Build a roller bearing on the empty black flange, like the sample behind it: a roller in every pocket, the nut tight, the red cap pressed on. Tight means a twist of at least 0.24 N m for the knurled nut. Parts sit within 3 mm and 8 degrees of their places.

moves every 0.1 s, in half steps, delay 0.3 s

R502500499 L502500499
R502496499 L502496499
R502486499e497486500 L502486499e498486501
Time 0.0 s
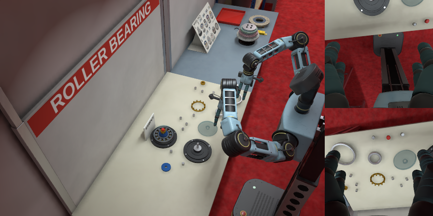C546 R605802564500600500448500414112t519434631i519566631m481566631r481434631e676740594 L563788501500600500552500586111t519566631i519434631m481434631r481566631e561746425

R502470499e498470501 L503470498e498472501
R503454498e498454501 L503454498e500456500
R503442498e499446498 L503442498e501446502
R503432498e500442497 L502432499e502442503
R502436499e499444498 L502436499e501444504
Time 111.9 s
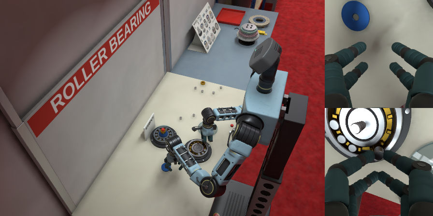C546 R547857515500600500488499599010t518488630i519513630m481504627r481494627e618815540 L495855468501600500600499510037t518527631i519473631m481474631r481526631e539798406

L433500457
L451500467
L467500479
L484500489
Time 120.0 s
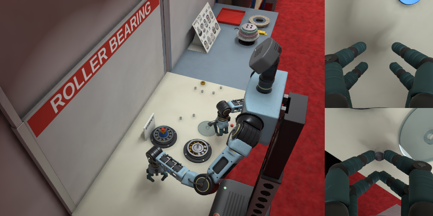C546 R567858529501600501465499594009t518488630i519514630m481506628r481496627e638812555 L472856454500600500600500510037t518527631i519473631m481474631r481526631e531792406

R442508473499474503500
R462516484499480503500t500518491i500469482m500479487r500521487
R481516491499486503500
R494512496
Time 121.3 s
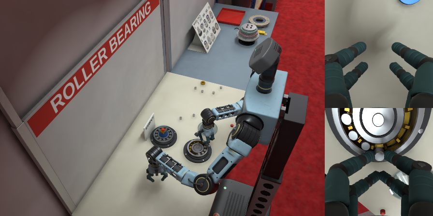C546 R546861518500600500442500581009t518488630i519514630m481506628r481496628e616815550 L472856454500600500600500510037t518527631i519473631m481474631r481526631e531792406

R503512501
hold
hold
hold
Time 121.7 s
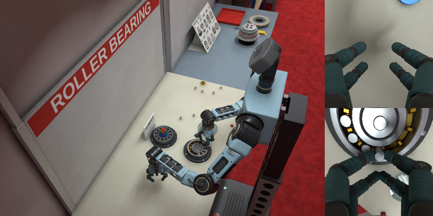C546 R546863518500600500442500581009t518488630i519514630m481506628r481496628e615815550 L472856454500600500600500510037t518527631i519473631m481474631r481526631e531792406

hold
hold
hold
Rt500509496i500483492m500489494r500511494
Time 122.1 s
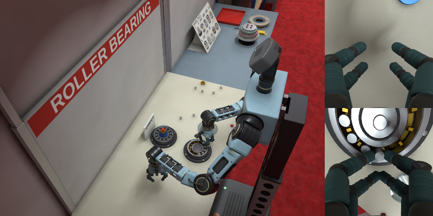C546 R546864518500600500442500581009t518488630i519514630m481506628r481496628e615815550 L472856454500600500600500510037t518527631i519473631m481474631r481526631e531792406

Rt499500500i500499500m500501500r500501500
R501496502t500498500i500502500m500502500r500498500
R503494501t500496500i500504500m500504500r500496500
R503488501t501490500i500510500m500511501r500486501
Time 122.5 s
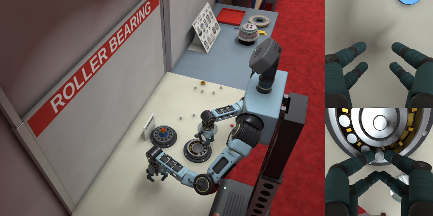C546 R546863518500600500442500581010t518488630i519514630m481507628r481496628e615815550 L472856454500600500600500510037t518527631i519473631m481474631r481526631e531792406

R503482501t501483500i500516499m500518502r500479502
R503468501t500487501i500512500m500517503r500481503
R500456504m500512502r500487502
R491456524499496498500m500507501r500493501
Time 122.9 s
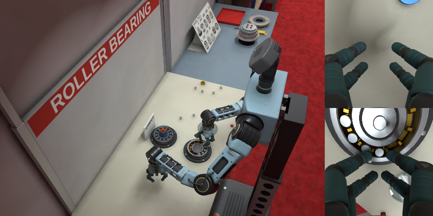C546 R546862518500600500442500581024t518480630i519521631m481514629r481488629e615815550 L472856454500600500600500510037t518527631i519473631m481474631r481526631e531792406

R477464547499492498500
R462482578499490498500r500498500
R450500600500488500500
R443510614500488500500m500501500r500499500
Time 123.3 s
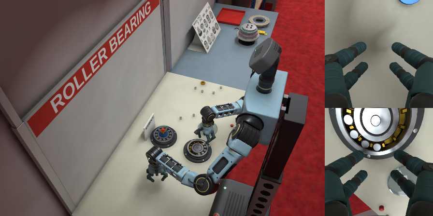C546 R545856520500600500441500580044t518470631i519530631m481528631r481472631e614815550 L472856454500600500600500510037t518527631i519473631m481474631r481526631e531792406

R441514620501488502500
R440516622501488502500
R439516620501488502500
R439516620501488502500
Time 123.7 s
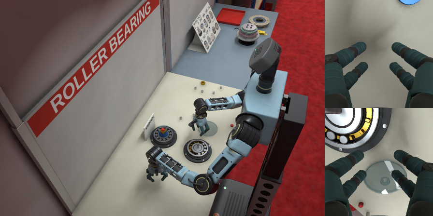C546 R536856536501600500435501576044t518470631i519530631m481529631r481471631e609813557 L472856454500600500600500510037t518527631i519473631m481474631r481526631e531792406

R441516620501488502500
R444516616501490502500
R447516608501490502500
R454516594501488502500
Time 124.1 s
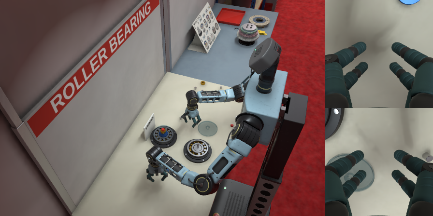C546 R525859556501600500430501571044t518470631i519530631m481530631r481470631e602809565 L472856454500600500600500510037t518527631i519473631m481474631r481526631e531792406

R462518578501488502500
R474522555501490502500
R485524535502492504500
R493518518
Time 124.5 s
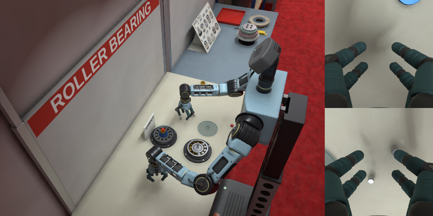C546 R516862574501600499425501567044t518470631i519530631m481530631r481470631e593804571 L472856454500600500600500510037t518527631i519473631m481474631r481526631e531792406

hold
hold
R502500499500500500500
hold
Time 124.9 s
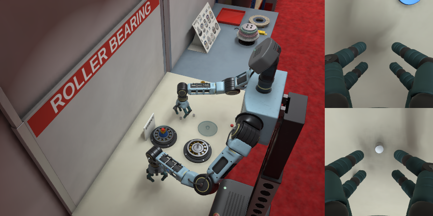C546 R513866580500600500423501563044t518470631i519530631m481530631r481470631e589801572 L472856454500600500600500510037t518527631i519473631m481474631r481526631e531792406

hold
hold
R502512499t500512500i500489500m500488500r500512500
R502526499i500488500
R502530499t500512500i500488500m500488500r500512500
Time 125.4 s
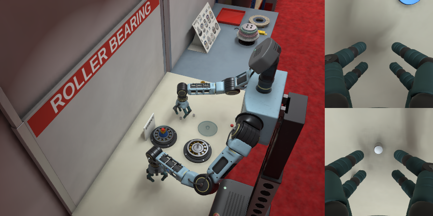C546 R513866580500600500422500563044t518470631i519530631m481530631r481470631e589801572 L472856454500600500600500510037t518527631i519473631m481474631r481526631e531792406

R502524499t500508500i500488500m500489500r500511500
R502516499i500496500m500495500r500505500
Rt500505500i500495500m500495500r500505500
Rt500504498i500494498m500495498r500506498
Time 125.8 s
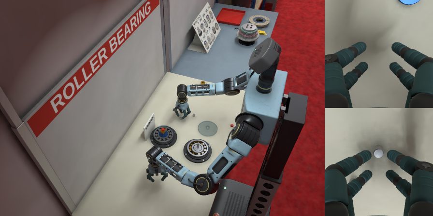C546 R513870580500600499423501563020t518482631i519519631m481518631r481482631e588801571 L472856454500600500600500510037t518527631i519473631m481474631r481526631e531792406

Rt500512495i500481492m500483492r500517492
Rt500518490i500471484m500474485r500526485
hold
Rt500518491i500471484m500480488r500520488
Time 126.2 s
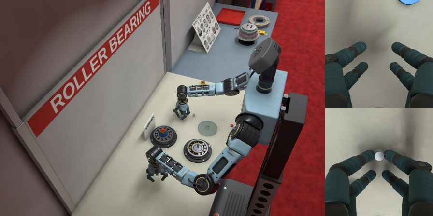C546 R513871580500600500422500563012t518487631i519515631m481511630r481489630e587801571 L472856454500600500600500510037t518527631i519473631m481474631r481526631e531792406

Rt501519491i500469482m500479487r500521487
Ri500468481m500478486r500522486
R504496500
R503490501
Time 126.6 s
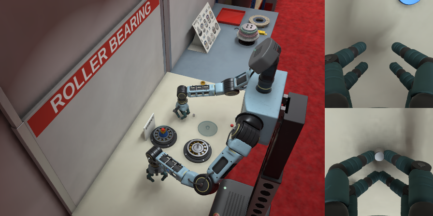C546 R513871580500600500422500563010t518488630i519514631m481505627r481495627e587801571 L472856454500600500600500510037t518527631i519473631m481474631r481526631e531792406

R503484501
R504472498500498500500
R505458496500496500500
R511446480500492500500
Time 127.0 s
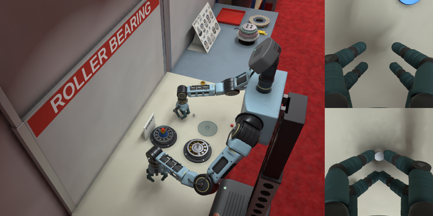C546 R513871580500600500422500563010t519488630i519513631m481505627r481495627e588801571 L472856454500600500600500510037t518527631i519473631m481474631r481526631e531792406

R524440455500490500500e528510510
R539448424500488500500
R551466401500488500500
R559482385499488498500
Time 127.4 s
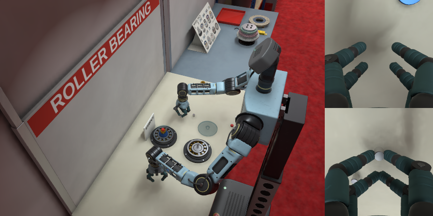C546 R513865579500600500421500561010t519488630i519513631m481505627r481495627e589801572 L472856454500600500600500510037t518527631i519473631m481474631r481526631e531792406

R562492377499488498500
R561496375499488498500
R561496375497488499500
R560496378497488499500
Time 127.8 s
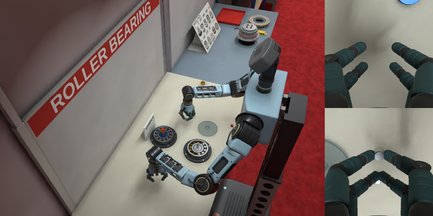C546 R521858562499600501417499555009t519488630i519513631m481505627r481495627e597805571 L472856454500600500600500510037t518527631i519473631m481474631r481526631e531792406

R558496383499488498500
R554500394499488498500
R547504407499488498500
R537510429497488499500
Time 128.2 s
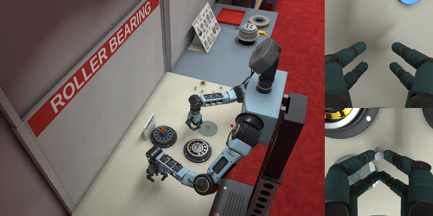C546 R531857541500600500413499549009t519488630i519513631m481505627r481495627e604810565 L472856454500600500600500510037t518527631i519473631m481474631r481526631e531792406

R525516452498490501500
R517518473
Rt499519491i501468480
R505506496i501468480
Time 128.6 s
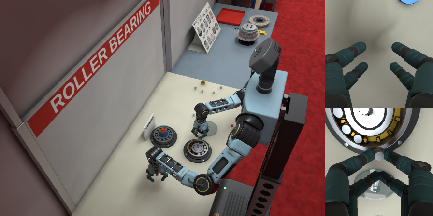C546 R538858526500600500410500543009t519488630i519513631m481505627r481495627e607812559 L472856454500600500600500510037t518527631i519473631m481474631r481526631e531792406

Ri501468480
Ri501468480
Ri501468480
Ri501468480
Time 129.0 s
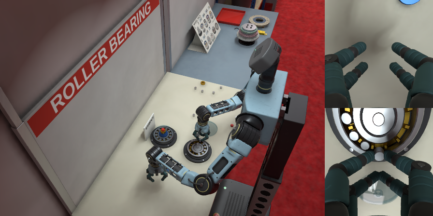C546 R540860524500600500409500541009t518488630i519513631m481505627r481495627e608813558 L472856454500600500600500510037t518527631i519473631m481474631r481526631e531792406

R502502499i501468480
R501506497i501468480
R501510497i501468480
R502512499i501468480
R503514501i501468480
R503512501i501468480
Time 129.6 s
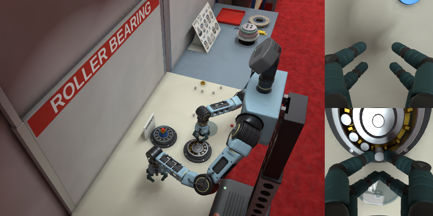C546 R539861523500600500409500541009t518488630i519513630m481505627r481495627e608813558 L472856454500600500600500510037t518527631i519473631m481474631r481526631e531792406

Ri501468480
hold
hold
hold
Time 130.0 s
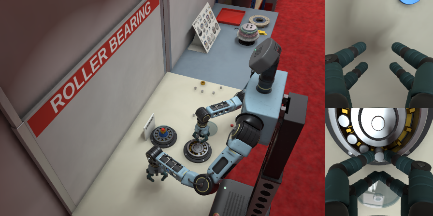C546 R539863523500600500409500541009t518488630i519513630m481505627r481495627e608813557 L472856454500600500600500510037t518527631i519473631m481474631r481526631e531792406

Rt500515494i501475486m500483490r500517490
R503498501t500505498i500491496m500494497r500506497
Rt500499500i500501500m500501500r500499500
R503496501t500497500i500503500m500503500r500497500
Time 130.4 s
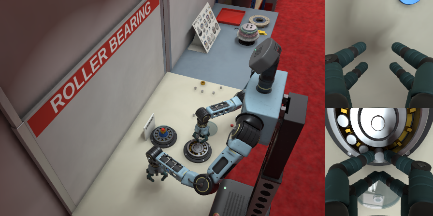C546 R539863523500600500409500541009t518488630i519513630m481505627r481495627e608813557 L472856454500600500600500510037t518527631i519473631m481474631r481526631e531792406

R503488501t500495500i500505500m500505500r500495500
R503480501t501483500i500516500m500518502r500481502
R503466501t501485500i500514500m500519503r500480503
R502456504500498500500t501490500i500510500m500517502r500483502
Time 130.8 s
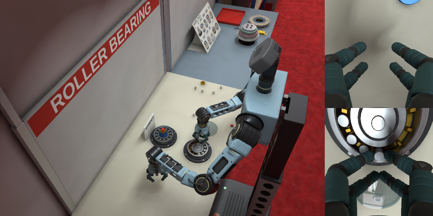C546 R539863523500600500409500541014t518486630i519516631m481507628r481493628e608813557 L472856454500600500600500510037t518527631i519473631m481474631r481526631e531792406

R501456522499496498500m500510501r500490501
R499464546499492498500
R495484579499490498500
R493500604500488500500
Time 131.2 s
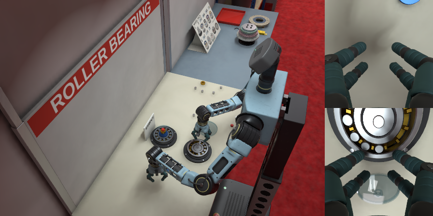C546 R539858523499600500409500541042t519470630i519529631m481524630r481475630e608813558 L472856454500600500600500510037t518527631i519473631m481474631r481526631e531792406

R490510618500488500500e510478568
R492514621502488499500
R491516624502488499500
R491518624500488500500
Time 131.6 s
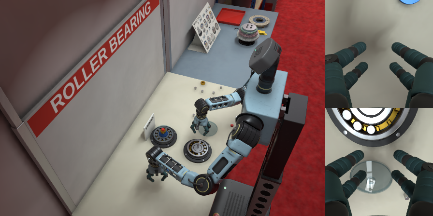C546 R538855534500600499407500536044t519470630i519530631m481529631r481471631e608811564 L472856454500600500600500510037t518527631i519473631m481474631r481526631e531792406

R491516624501488502500
R492516621501488502500
R492516617501490502500
R493516610501490502500
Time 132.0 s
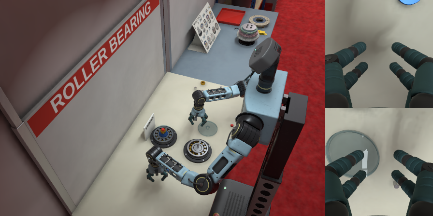C546 R536857555501600500404501529044t519470630i519530631m481529631r481471631e610807575 L472856454500600500600500510037t518527631i519473631m481474631r481526631e531792406

R493518595501488502500
R495520579500488500500
R496522556502490499500
R498524536503492501500
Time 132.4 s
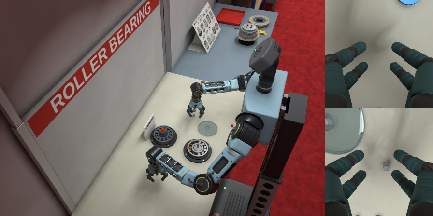C546 R535861575500600499403501523044t519470630i519530631m481529631r481471631e611803582 L472856454500600500600500510037t518527631i519473631m481474631r481526631e531792406

R501516517
hold
R503502501500500500500
hold
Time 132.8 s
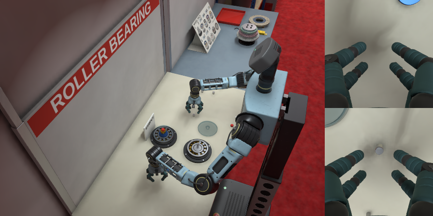C546 R533864586501600500401501516044t519470630i519530631m481529631r481471631e609801585 L472856454500600500600500510037t518527631i519473631m481474631r481526631e531792406

R502500499
hold
R502506499t500511500i500488500m500489500r500511500
R502520499
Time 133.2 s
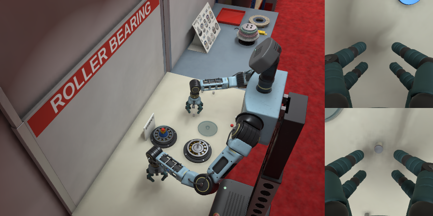C546 R533866587500600500401500516044t519470630i519530631m481529631r481471631e609801585 L472856454500600500600500510037t518527631i519473631m481474631r481526631e531792406

R501528497t500511500i500488500m500489500r500511500
R501528497t500510500i500489500m500489500r500511500
R502520499t500504499i500492498m500493498r500507498
R502512499501500502500t500503500i500496500m500497500r500503500
Rt500502499i500495498m500497499r500504499
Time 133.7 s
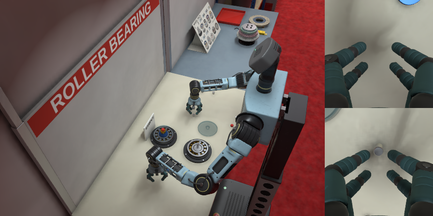C546 R533868587501600500401501516023t519481631i519519631m481520631r481480631e609801584 L472856454500600500600500510037t518527631i519473631m481474631r481526631e531792406

Rt500511496i500484493m500485494r500515494
Rt500519491i500473485m500474486r500526486
Rt500521490i500470482m500474484r500526484
R502500499i500470482m500479487r500521487
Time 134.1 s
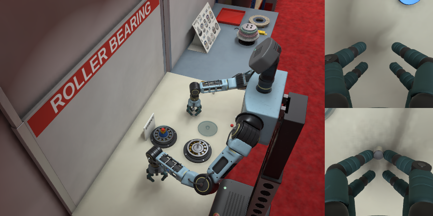C546 R533871587500600500401500516013t519485631i519514631m481513630r481486630e609802583 L472856454500600500600500510037t518527631i519473631m481474631r481526631e531792406

hold
hold
R502498499
R502494499
R502488499
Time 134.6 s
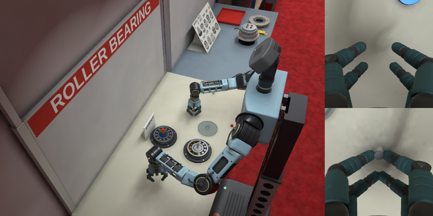C546 R533871587500600500401500516010t519487630i519513630m481505627r481495627e609802583 L472856454500600500600500510037t518527631i519473631m481474631r481526631e531792406

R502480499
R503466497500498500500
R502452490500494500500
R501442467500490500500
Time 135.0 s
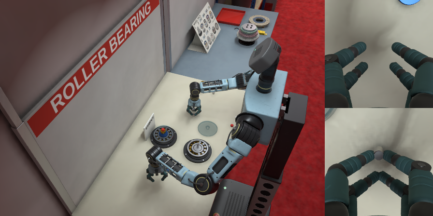C546 R533870587500600500401500516010t519487630i519513630m481505627r481495627e609802583 L472856454500600500600500510037t518527631i519473631m481474631r481526631e531792406

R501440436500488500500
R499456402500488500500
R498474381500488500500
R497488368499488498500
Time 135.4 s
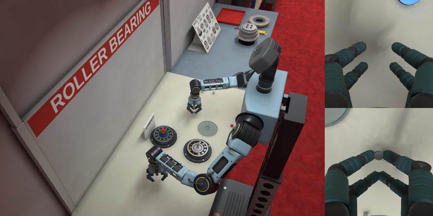C546 R533862583500600500401500512010t519487630i519513630m481505627r481495627e610801585 L472856454500600500600500510037t518527631i519473631m481474631r481526631e531792406

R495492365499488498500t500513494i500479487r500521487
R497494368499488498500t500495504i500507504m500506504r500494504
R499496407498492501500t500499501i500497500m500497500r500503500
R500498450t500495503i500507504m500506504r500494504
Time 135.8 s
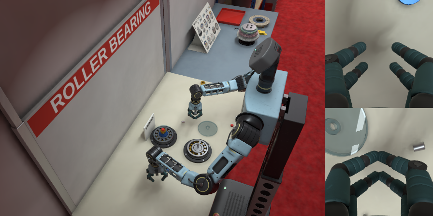C546 R533858564500600501400500505000t519494627i519504627m481505627r481495627e608803580 L472856454500600500600500510037t518527631i519473631m481474631r481526631e531792406

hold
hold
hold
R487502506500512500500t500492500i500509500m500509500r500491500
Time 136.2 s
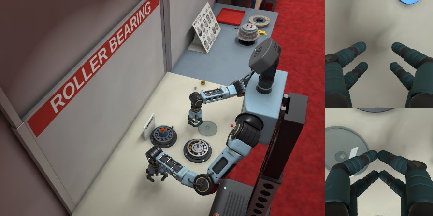C546 R532857549500600500400500501001t519490630i519507629m481508630r481492630e605806574 L472856454500600500600500510037t518527631i519473631m481474631r481526631e531792406

R468504512500522500500t500481500i500519500m500519500r500481500
R445506520500532500500
R428508525500538500500
R413510531501542502500
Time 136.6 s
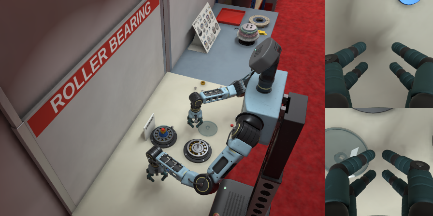C546 R531858549500600500400500504014t519485631i519515631m481515631r481485631e604806573 L472856454500600500600500510037t518527631i519473631m481474631r481526631e531792406

R405510533501544502500
R405512533501544502500
R409512531501542502500
R421514528502542504500
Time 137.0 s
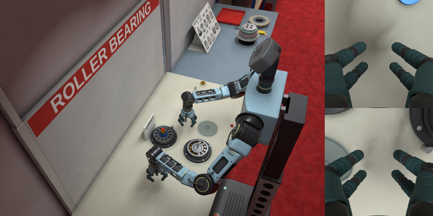C546 R520859553501600500403501523043t519470631i519529631m481529631r481471631e595805569 L472856454500600500600500510037t518527631i519473631m481474631r481526631e531792406

R436516524502542504500
R457518517502536504500
R474520511501528502500
R489514505501516502500
